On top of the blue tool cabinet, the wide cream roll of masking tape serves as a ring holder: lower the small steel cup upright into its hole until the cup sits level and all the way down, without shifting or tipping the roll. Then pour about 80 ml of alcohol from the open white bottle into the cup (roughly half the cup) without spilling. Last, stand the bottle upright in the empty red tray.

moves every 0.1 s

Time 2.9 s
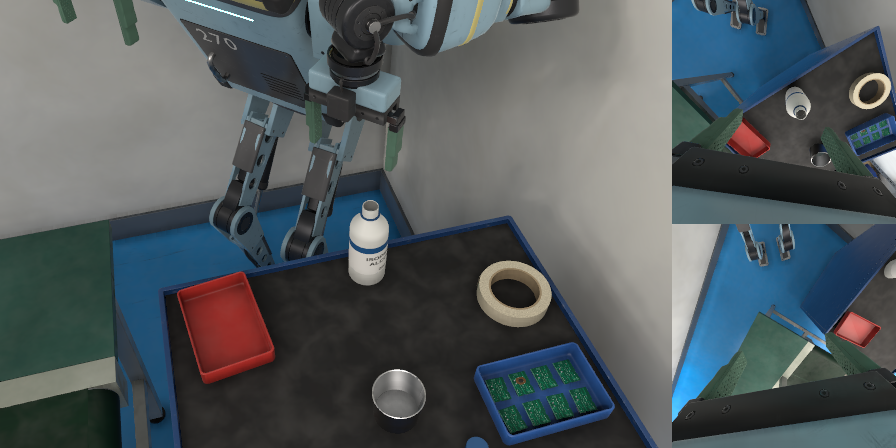C547 R415621454500600500587500451110e369589512 L506649420500600500588500452110e571606459

hold
L501502495
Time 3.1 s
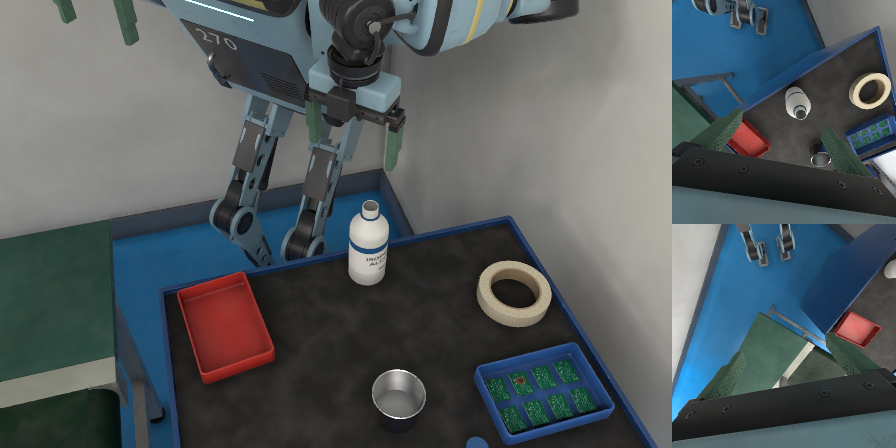C547 R415621454500600500587500451110e369589512 L506649420500600500588500452110e571606459

L503504486
L505508474
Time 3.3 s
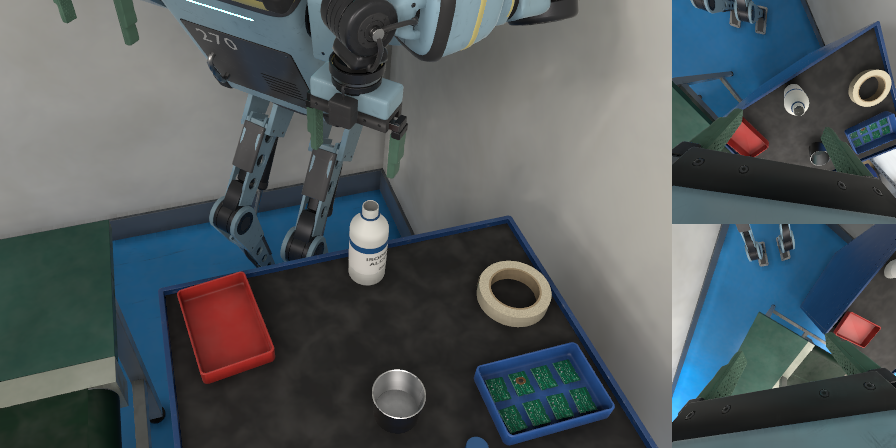C547 R415621455500600500587500451110e369589512 L507650416500600500588500452110e570606458

L508512464
L509515456
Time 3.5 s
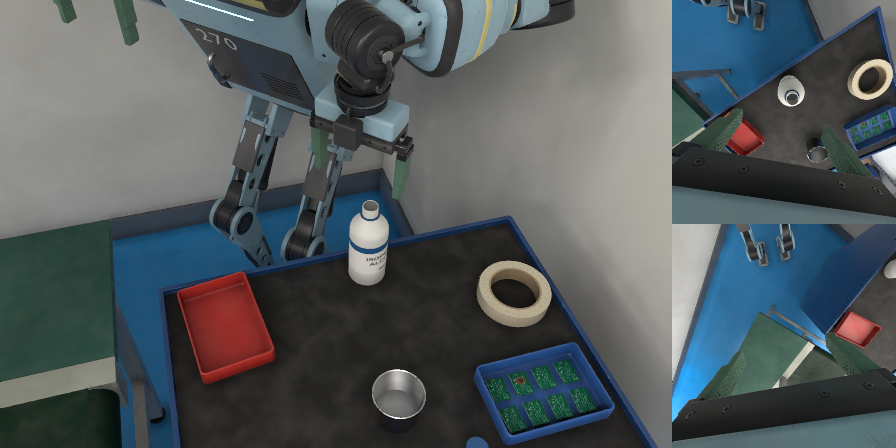C547 R415621454500600500587500451110e369589512 L508653408500600501588501452110e569606456

L510515453
L510515451
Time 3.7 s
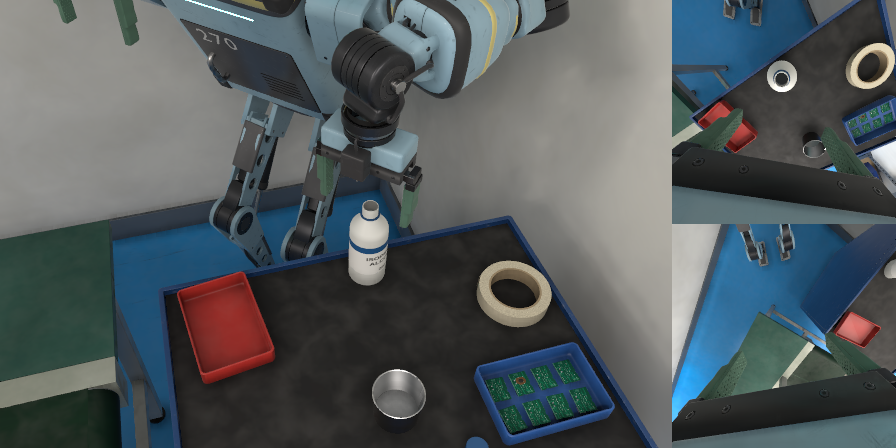C547 R415621454500600500587500451110e369589512 L511656398500600501588501452110e565606453

L510515451499501500500
L510516451
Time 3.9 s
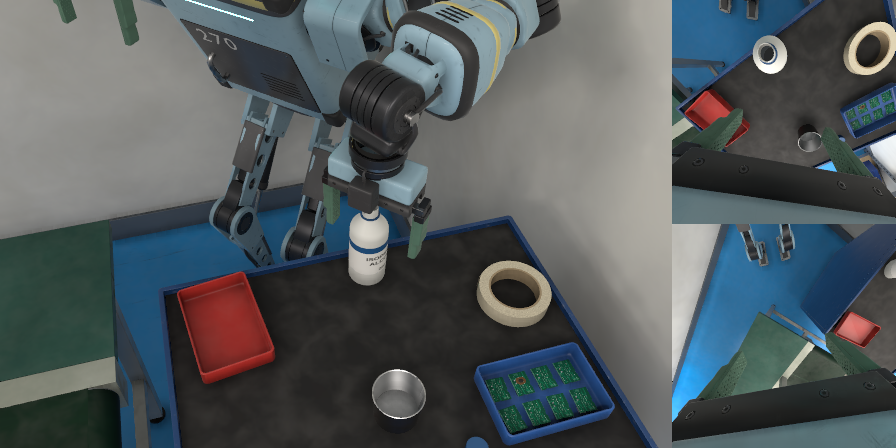C547 R415621454500600500587500451110e369589512 L513659387500600501587501451110e561606449

L510516451
L509516452
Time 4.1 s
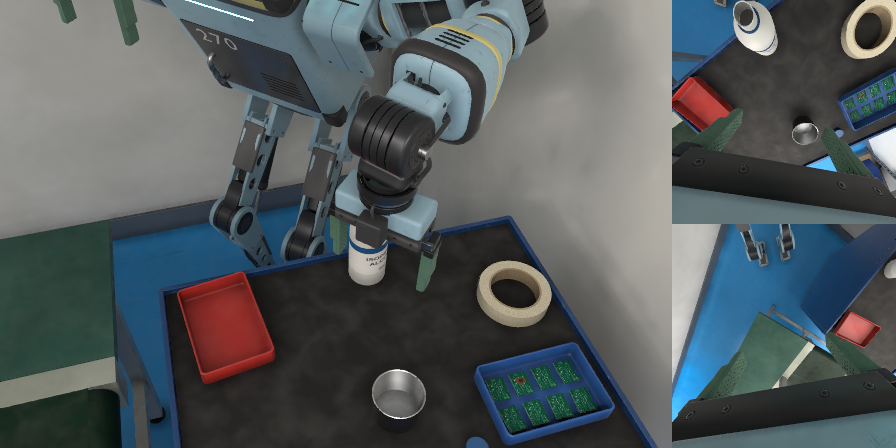C547 R415621454500600500587500451110e369589512 L515663377500600501587501451110e555606444

L509517452
L509521453
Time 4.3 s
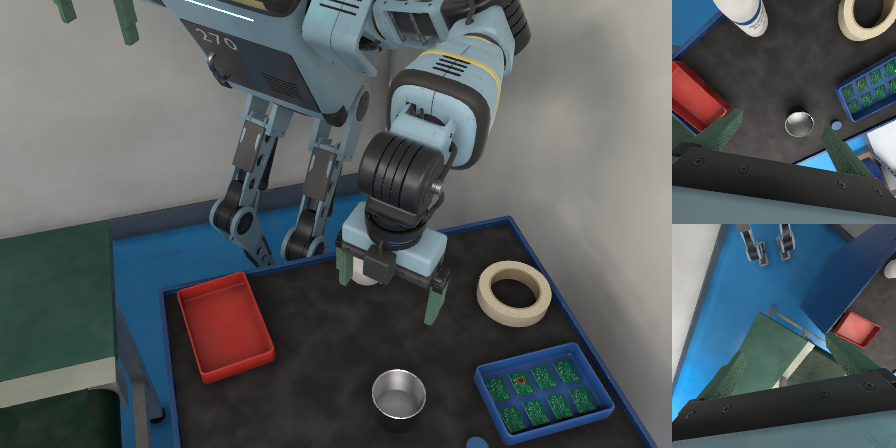C547 R415621454500600500587500451110e369589512 L517667367500600501587501451110e549608438

L509527455
L507532462
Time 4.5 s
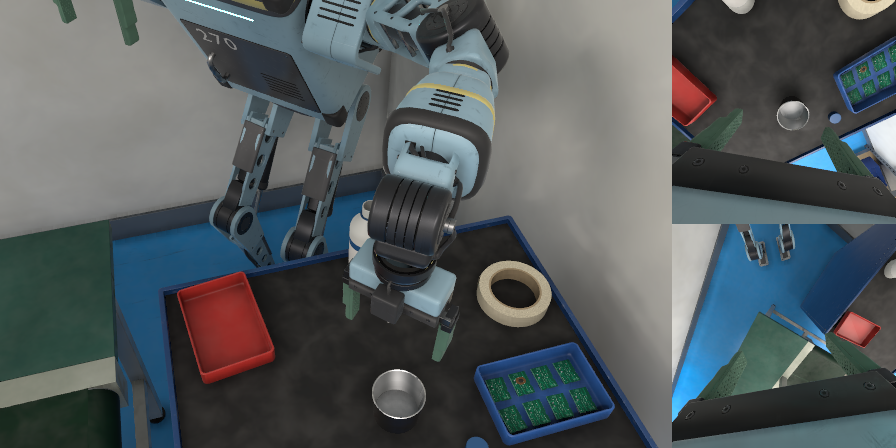C547 R415621454500600500587500451110e369589512 L519673357500600501587501451110e541613433

L505536470
L504533481
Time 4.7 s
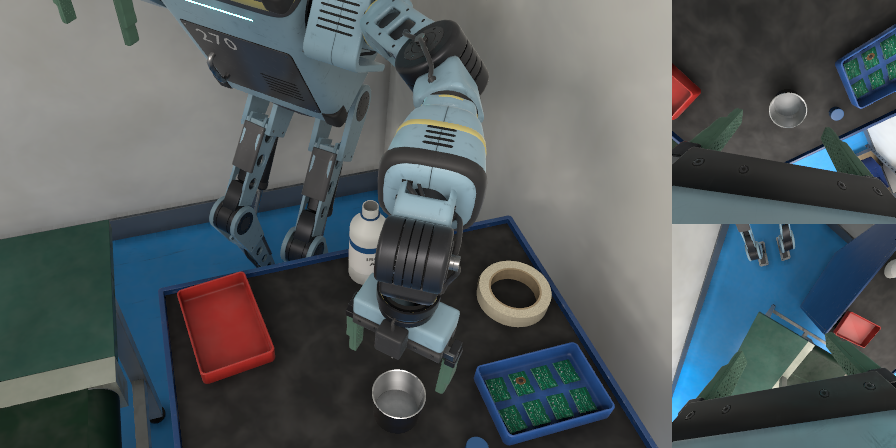C547 R415621454500600500587500451110e369589512 L520680352500600501587501451110e535619428

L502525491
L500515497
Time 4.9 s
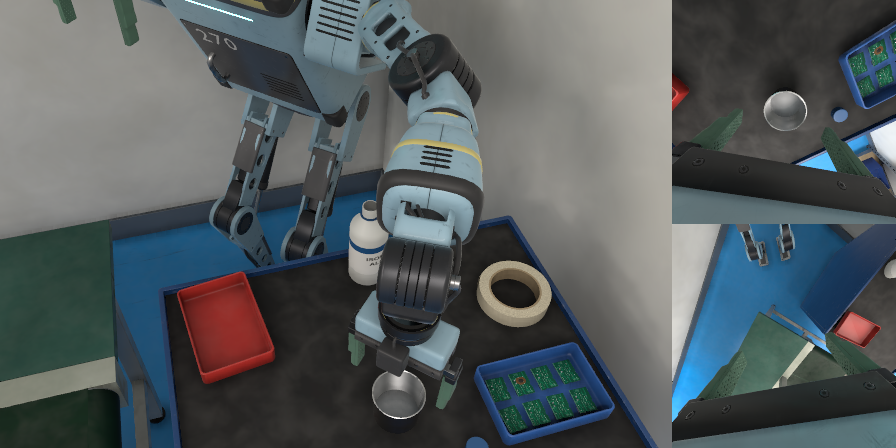C547 R415621454500600500587500451110e369589512 L521685351500600500587500451110e532623426

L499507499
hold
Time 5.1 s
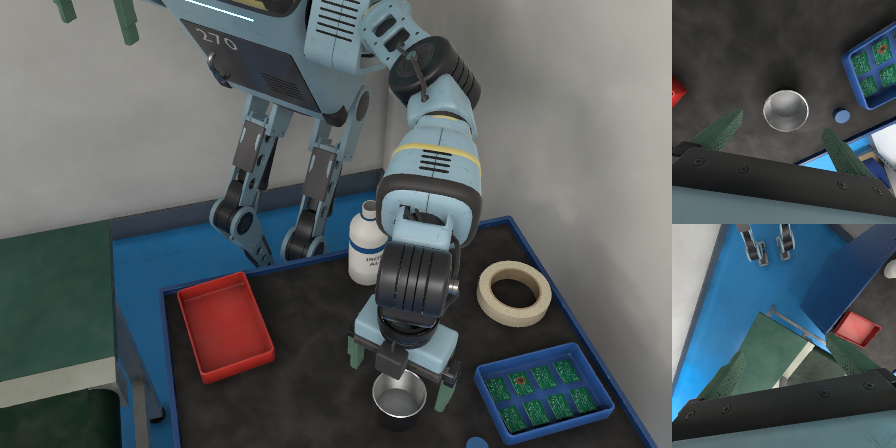C547 R415621454500600500587500451110e369589512 L521686351500600500587500451110e532624426

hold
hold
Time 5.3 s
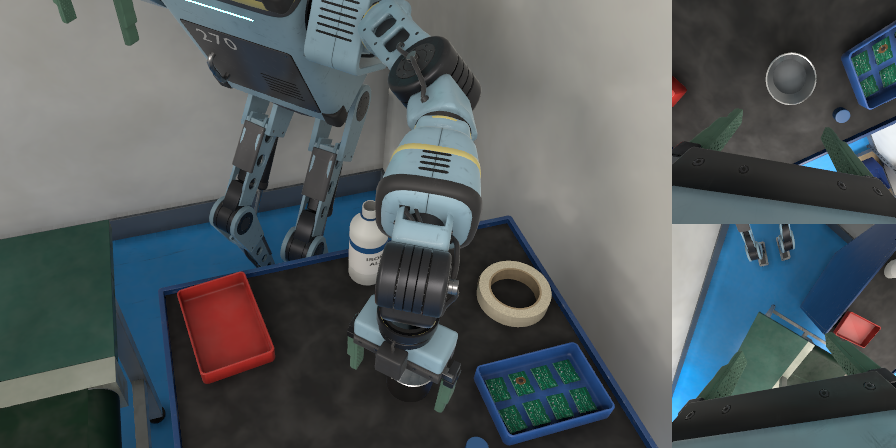C547 R415621454500600500587500451110e369589512 L521686350500600500587500451110e532624426

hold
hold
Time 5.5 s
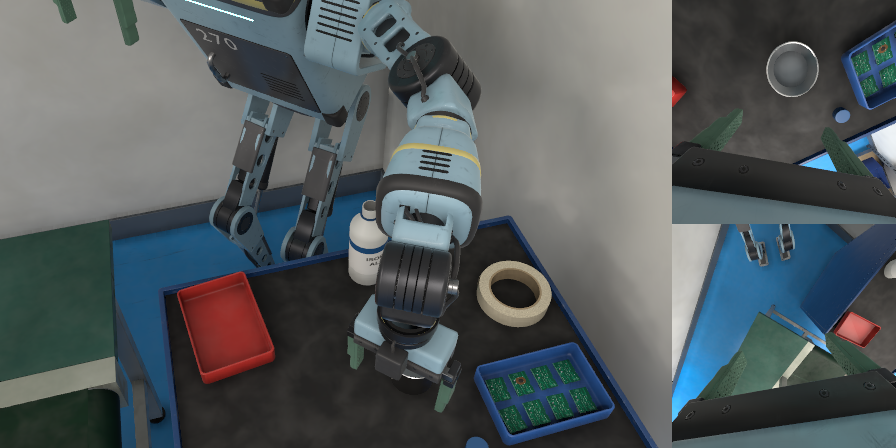C547 R415621454500600500587500451110e369589512 L521686350500600500587500451110e532624426

hold
hold
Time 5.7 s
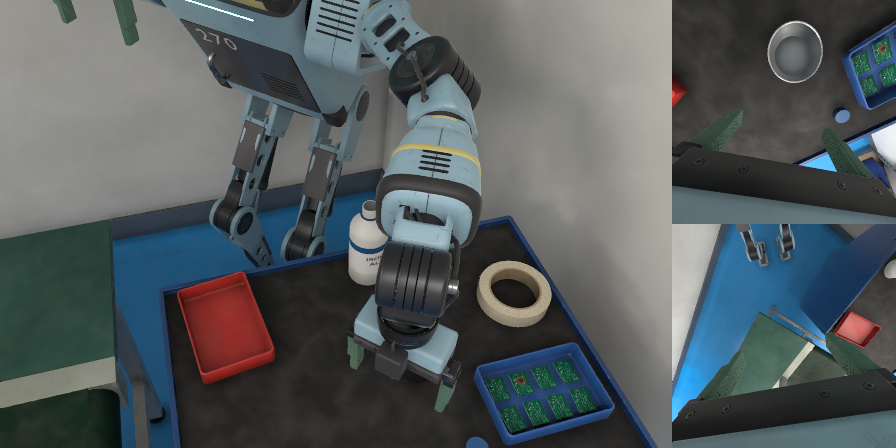C547 R415621454500600500587500451110e369589512 L521686350500600500587500451110e532624426

L504501507
L509502516
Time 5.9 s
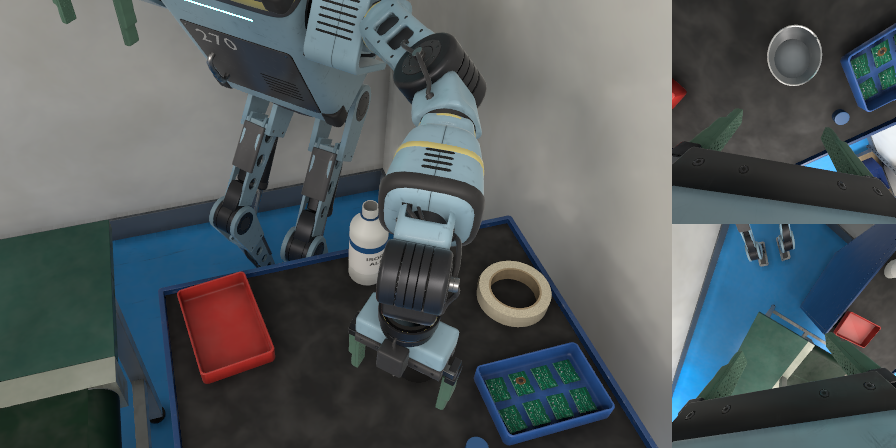C547 R415621454500600500587500451110e369589512 L522686352500600500587500451110e534623427

L514503524
L515506528500501500500
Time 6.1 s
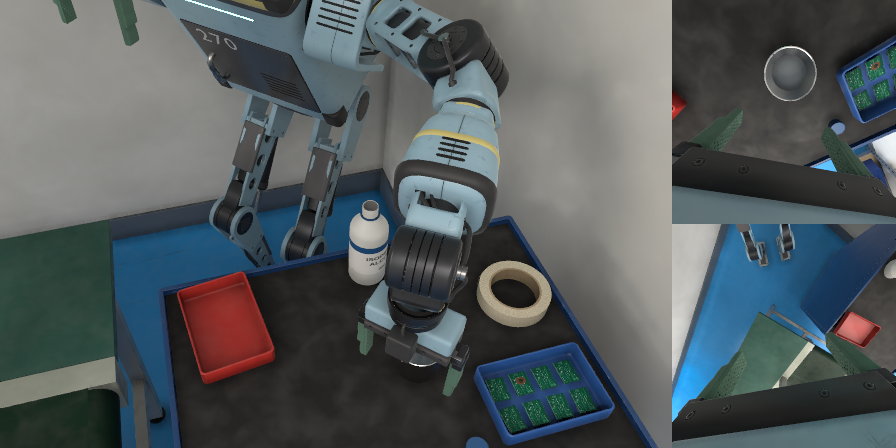C547 R415621454500600500587500451110e369589512 L525687358500600500587500451110e542620430

L513515526
L509522520500500500460
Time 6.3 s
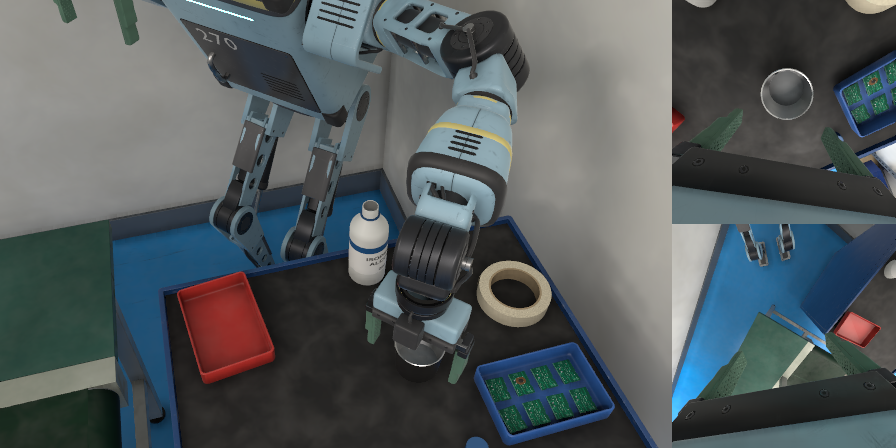C547 R415621455500600500587500451110e369589512 L527691363500600500587500451110e550620434

L505523511500500500460
L502519504500500500461
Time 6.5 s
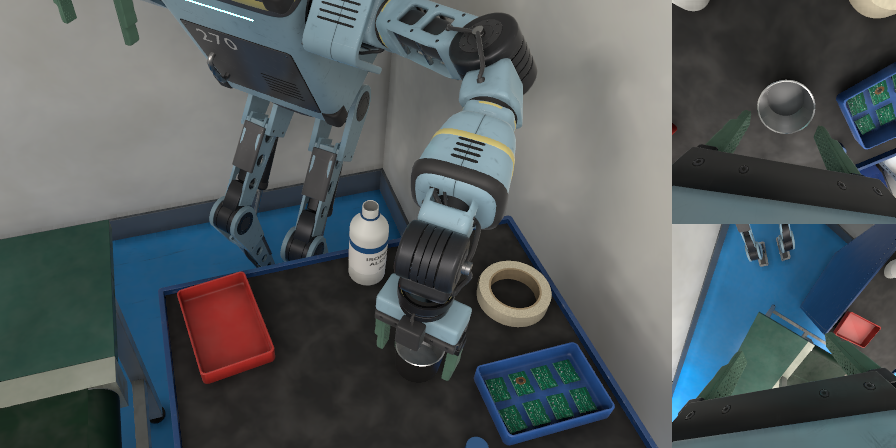C547 R415621454500600500587500451110e369589512 L528696365500600499587500451081e553621435

L501511501
hold
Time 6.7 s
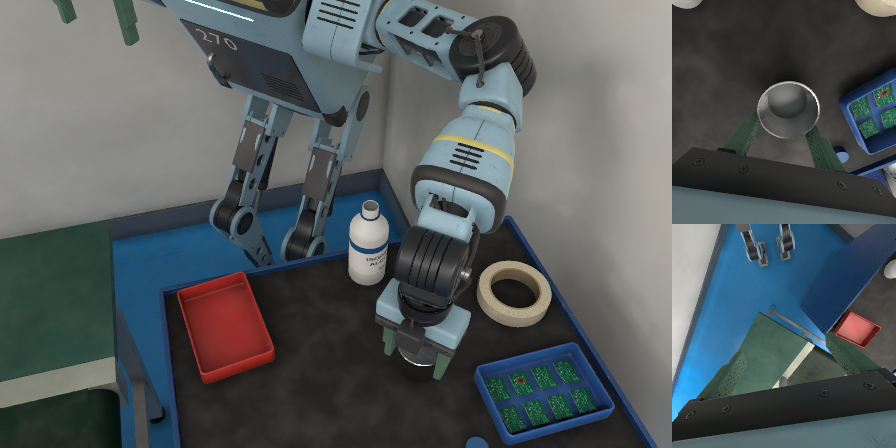C547 R415621454500600500587500451110e369589512 L528697365500600499587500451064e553622435

hold
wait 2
L500501500500500500526
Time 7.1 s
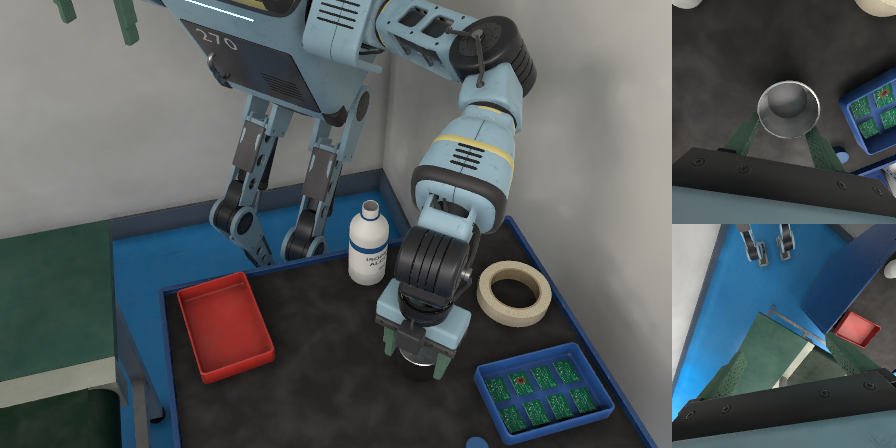C547 R415621454500600500587500451110e369589512 L528698365500600500587500451064e553622435

hold
L500500500
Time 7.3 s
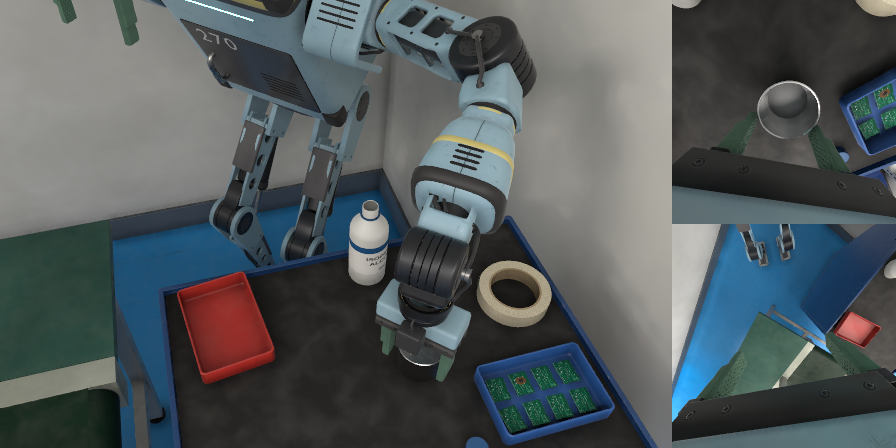C547 R415621454500600500587500451110e369589512 L528698365500600499587500451080e553622435

hold
hold
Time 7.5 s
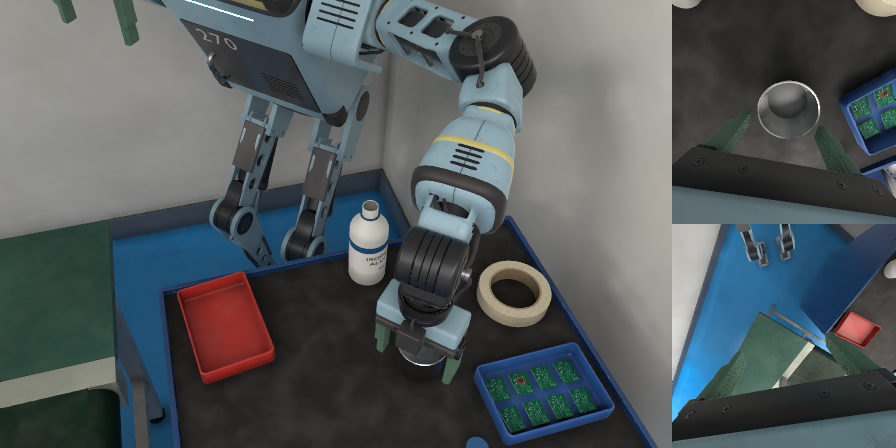C547 R415621454500600500587500451110e369589512 L528698365500600500587500451090e553622435

hold
L501500503
L504500508501500500500
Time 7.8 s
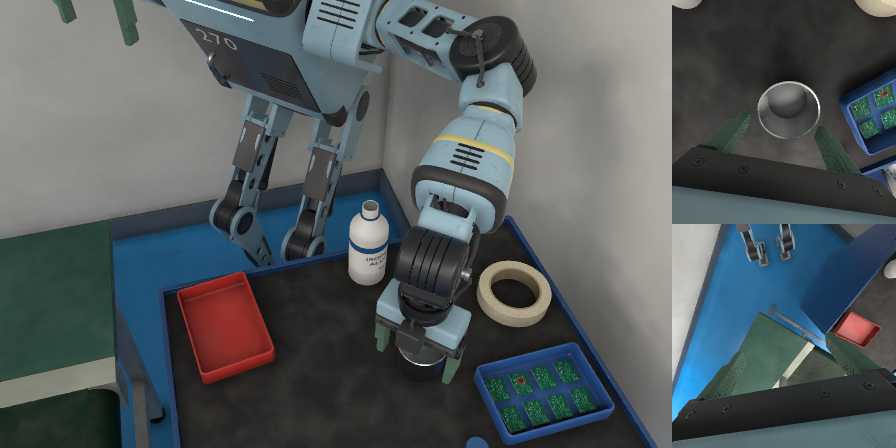C547 R415621454500600500587500451110e369589512 L528698366500600500587500451090e553622435

L507500511
L507499510
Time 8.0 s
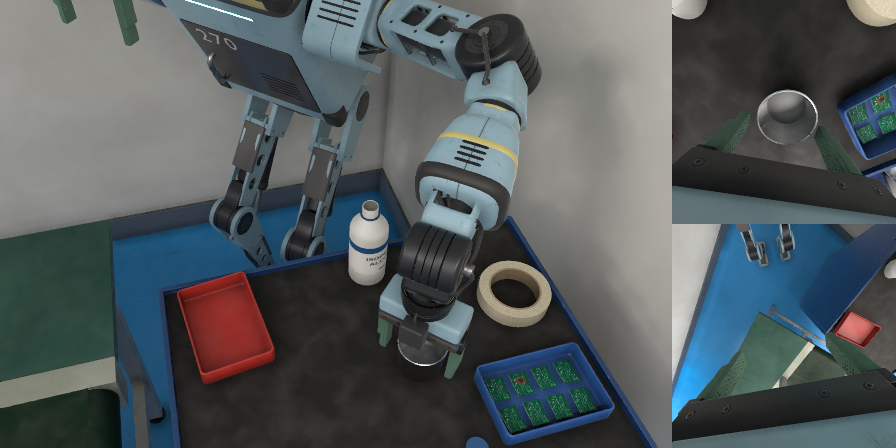C547 R415621454500600500587500451110e369589512 L529698368500600500587500451090e556622437

L505500508
L502500504
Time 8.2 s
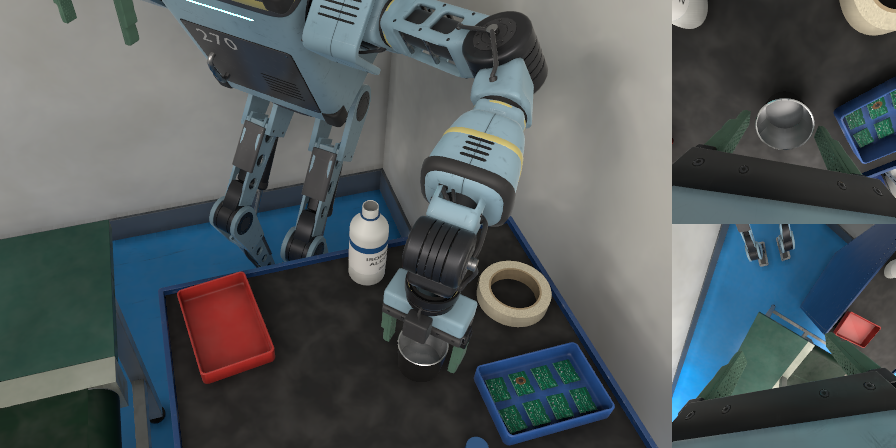C547 R415621454500600500587500451110e369589512 L531698370500600500587500451090e558622438

hold
hold
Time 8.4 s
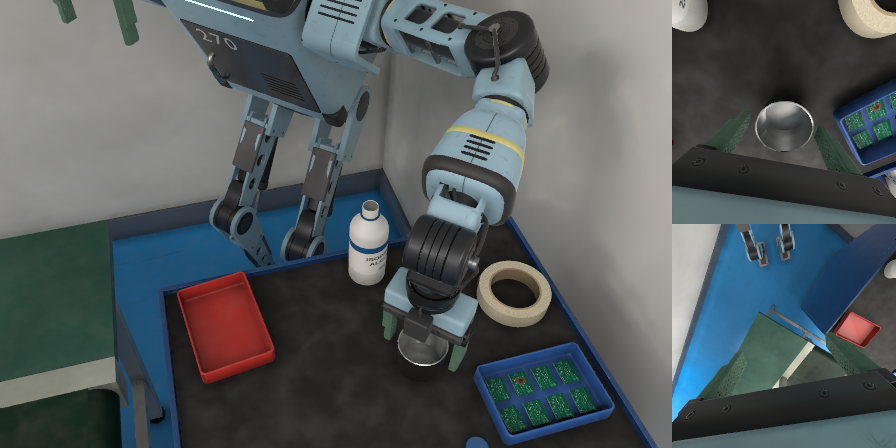C547 R415621454500600500587500451110e369589512 L531698370500600500587500451090e558622439

L500500500500500500473
hold
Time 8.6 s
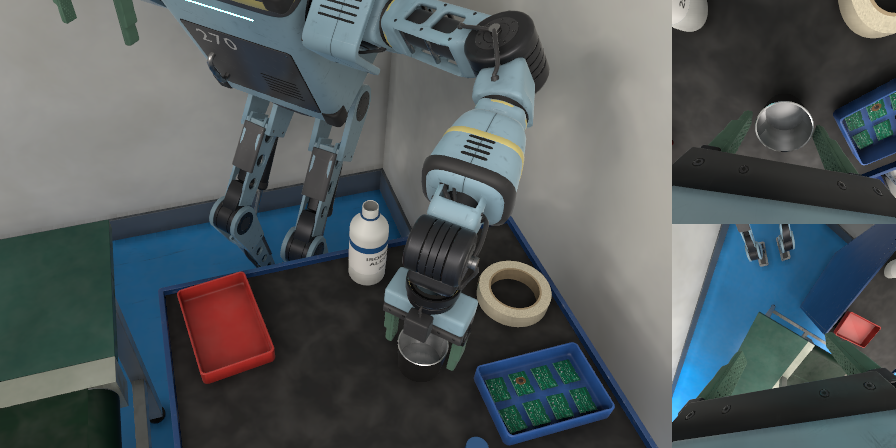C547 R415621454500600500587500451110e369589512 L531698370500600500587500451077e558622439

hold
hold
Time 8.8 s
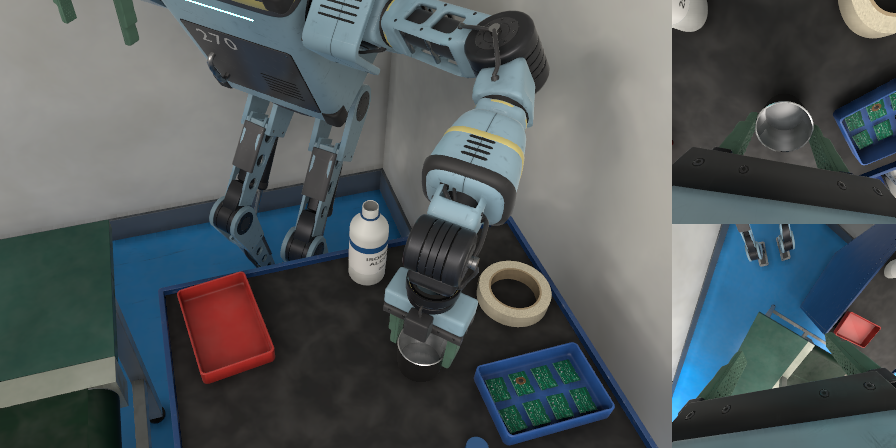C547 R415621454500600500587500451110e369589512 L531698370500600500587500451070e558622439

hold
hold
L500493500
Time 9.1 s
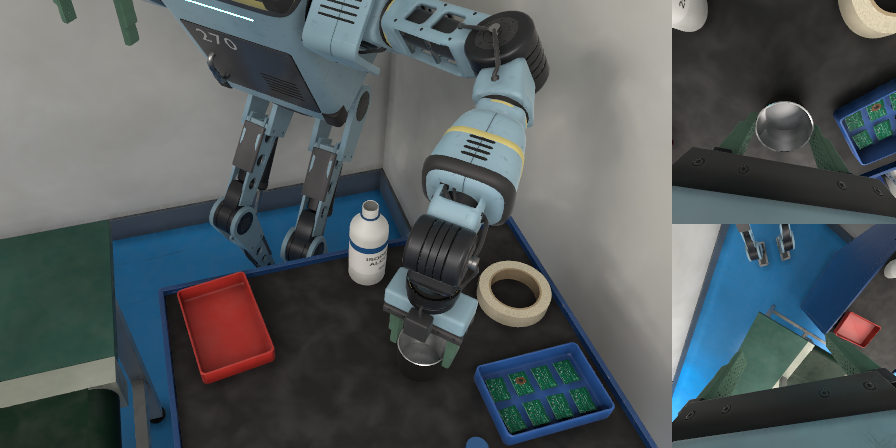C547 R415621454500600500587500451110e369589512 L531697370500600500587500451070e558622439

L500486500
L501478502
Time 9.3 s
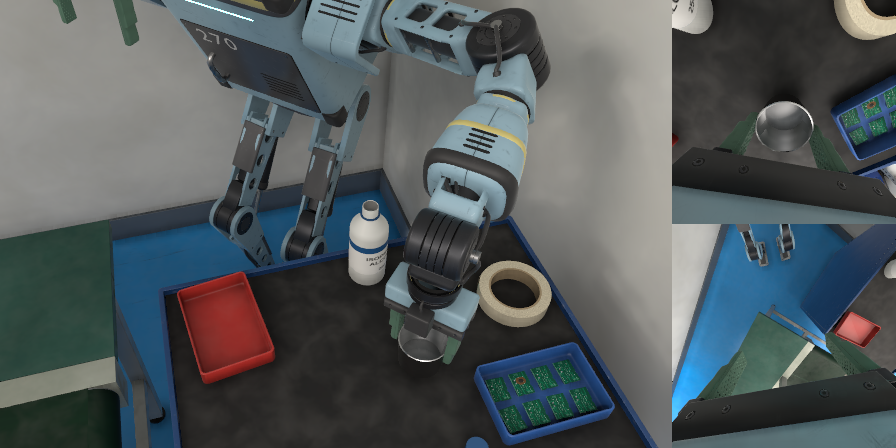C547 R415621454500600500587500451110e369589512 L531694370500600500587500451070e559621439

L503474503
L504477504
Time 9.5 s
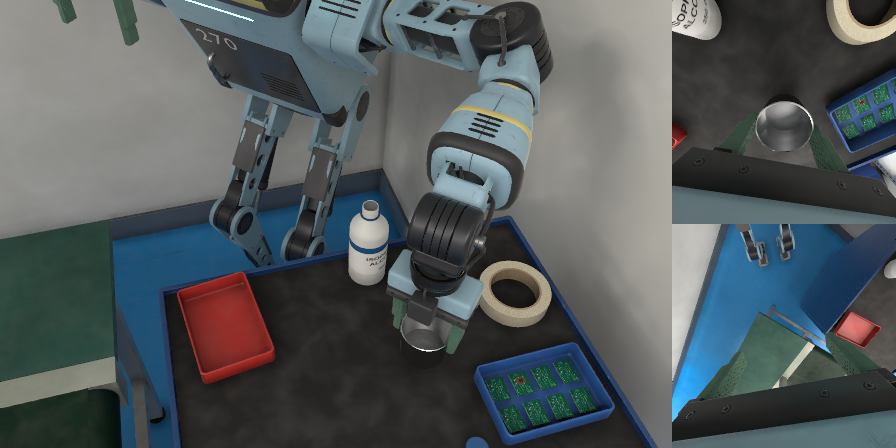C547 R415621454500600500587500451110e369589512 L531688371500600500587500451070e560620441

L504484503
L502492502
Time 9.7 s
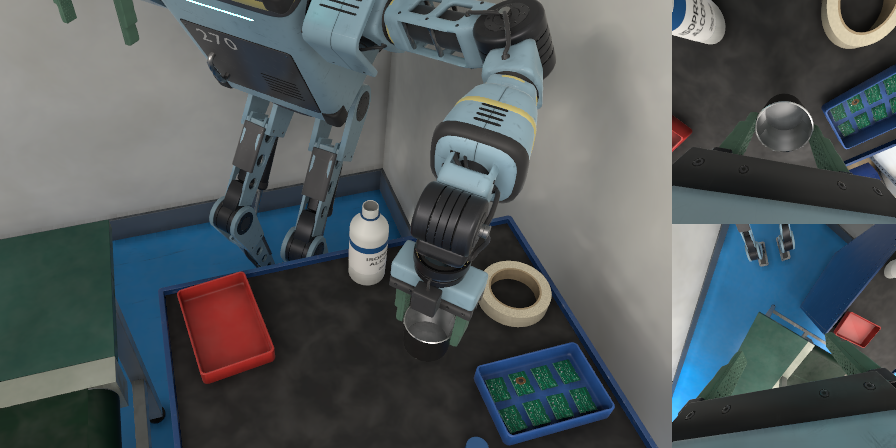C547 R415621454500600500587500451110e369589512 L532685372500600500587500451070e561619442

hold
hold
hold
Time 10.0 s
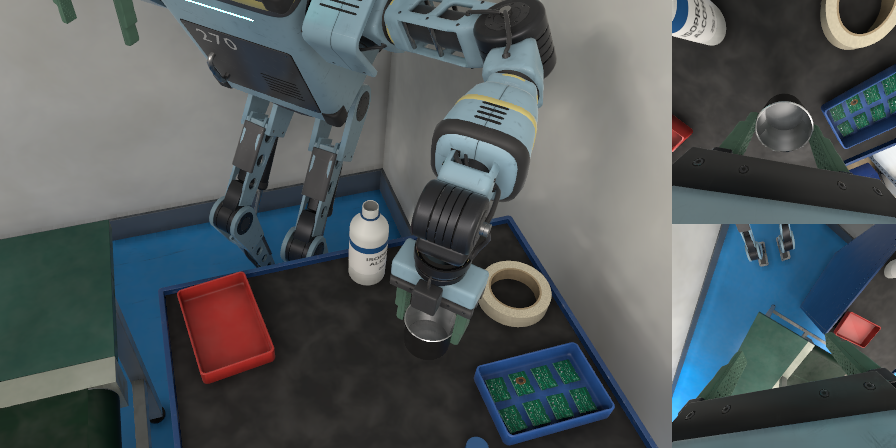C547 R415621454500600500587500451110e369589512 L532685372500600500587500451070e561618442

hold
L501500500
L502500501500501500500e499495501
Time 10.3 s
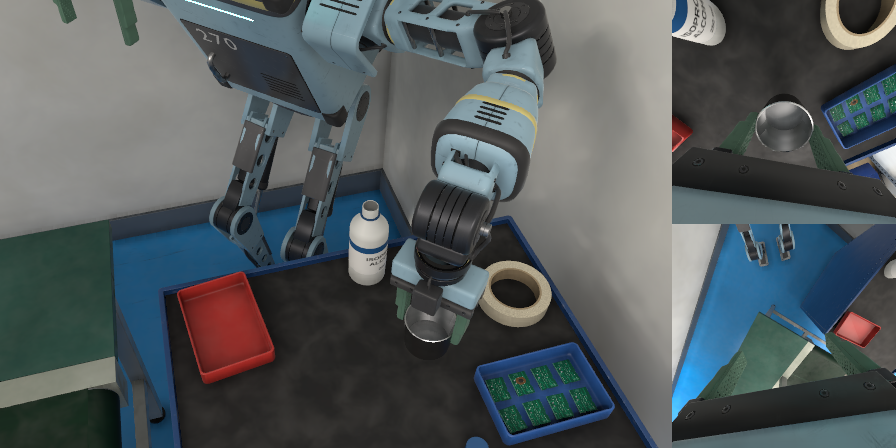C547 R415621454500600500587500451110e369589512 L532685372500600500587500451070e561618442

L503499503500502500500e499492502
L504498504500503500500e500492503
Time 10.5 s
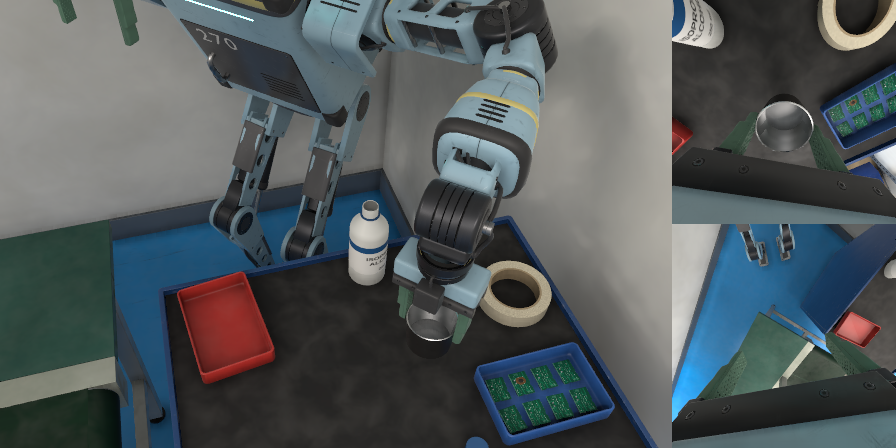C547 R415621454500600500587500451110e369589512 L533685373500600500586500449070e561617442

L506499505500503499500e502493505
L508499506500503500500e502490506
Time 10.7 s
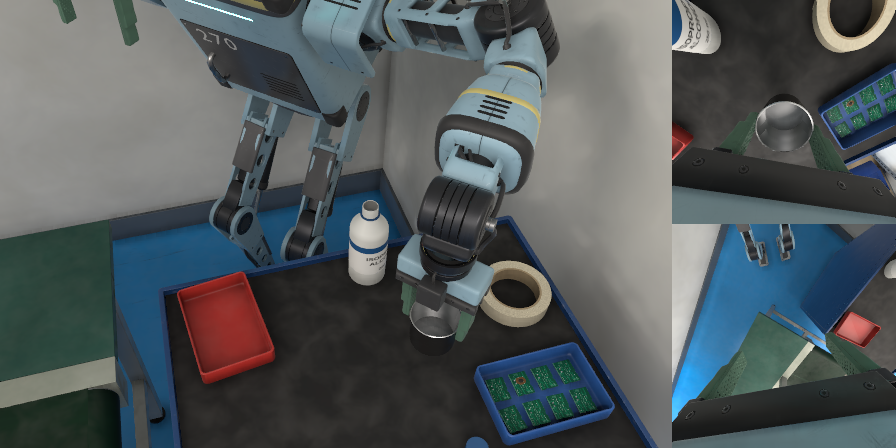C547 R415621454500600500587500451110e369589512 L535685374500600500585500447070e561615443

L510499508500503500500e503488508
L513498509500503500500e504488510
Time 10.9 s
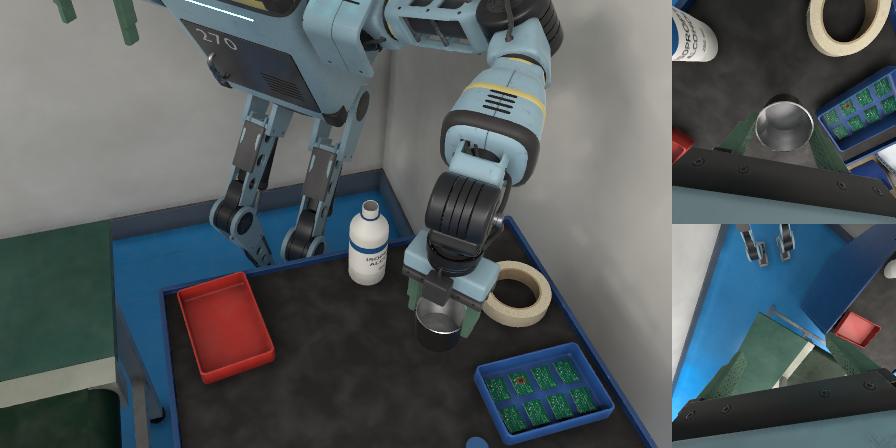C547 R415621454500600500587500451110e369589512 L536685375500600500584500445070e562613445

L516498510e505488511
L519498511500501500500e505486513
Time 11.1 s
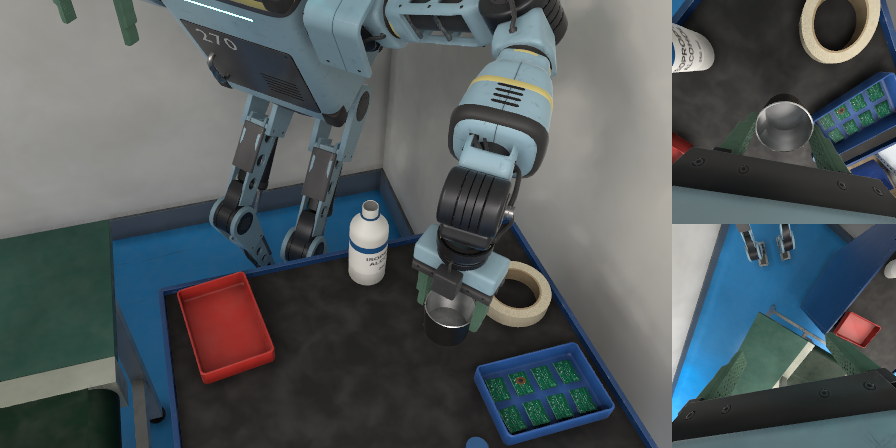C547 R415621454500600500587500451110e369589512 L540685378500600500583500444070e563610448

L522498513500501499500e505485514
L523498515e506486515
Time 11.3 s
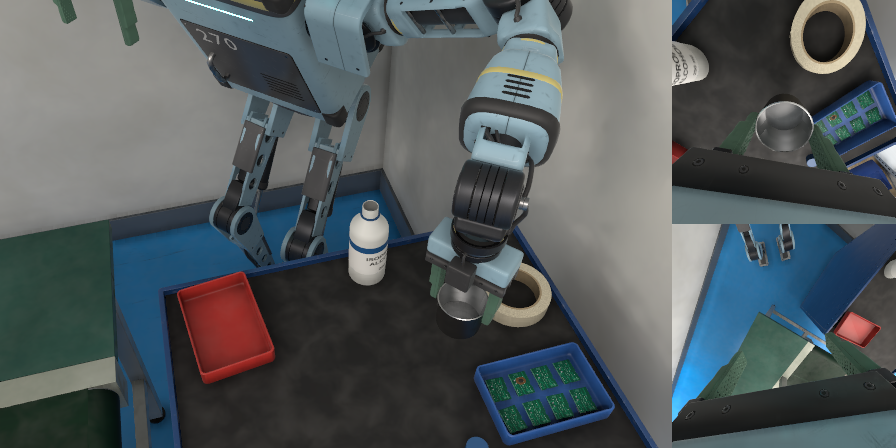C547 R415621454500600500587500451110e369589512 L545684381500600500583500444070e564607451

L525497515e506486516
L526498517e506486517
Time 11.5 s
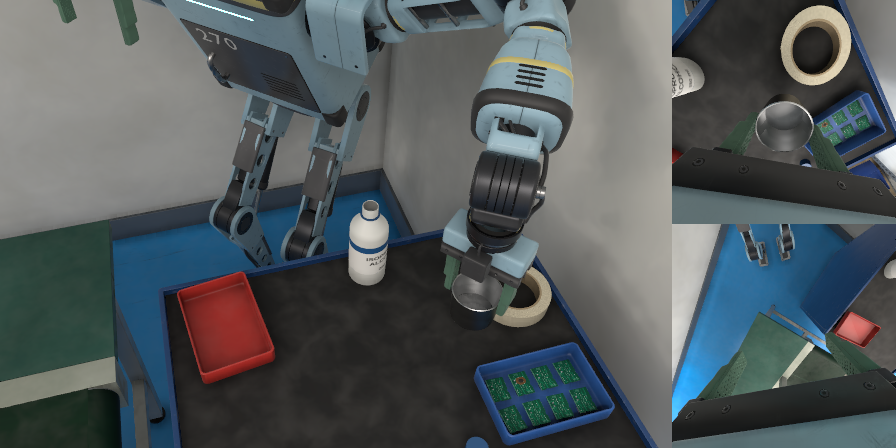C547 R415621454500600500587500451110e369589512 L551684384500600500583500444070e566604454

L527500518500498500500e505486518
L527499519e505487518
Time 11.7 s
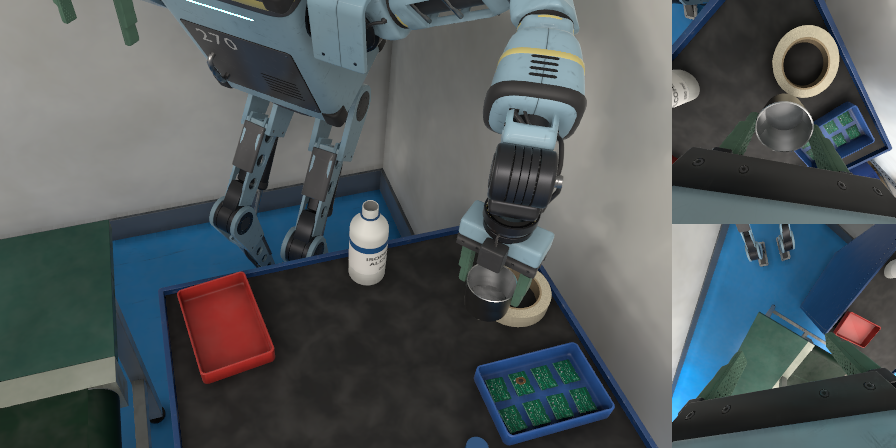C547 R415621454500600500587500451110e369589512 L556684388500600500583500445070e567601458

L526500519500497500500e505489517
L524500518500497500500e504490516
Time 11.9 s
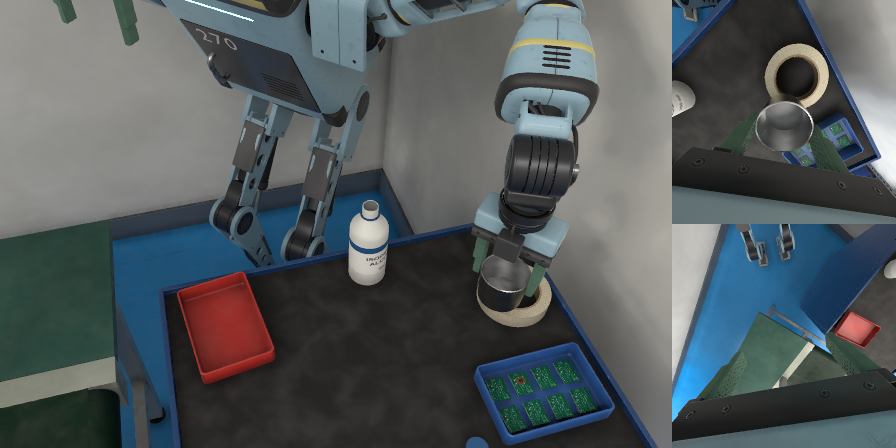C547 R415621454500600500587500451110e369589512 L562684392500600500585500447070e568599462

L522501518501497500500e503491514
L520500517501497499500e503492513
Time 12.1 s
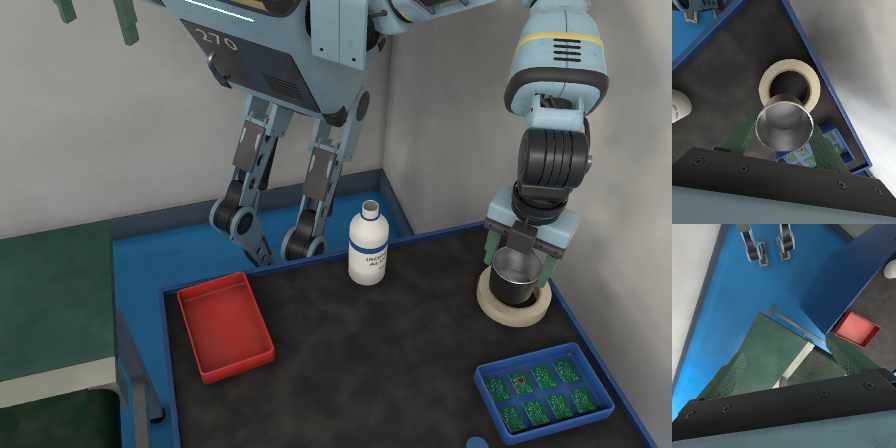C547 R415621454500600500587500451110e369589512 L566684396500600500586500448070e569597465

L516501514500497499500e503494511
L513501511500498500500e502496509
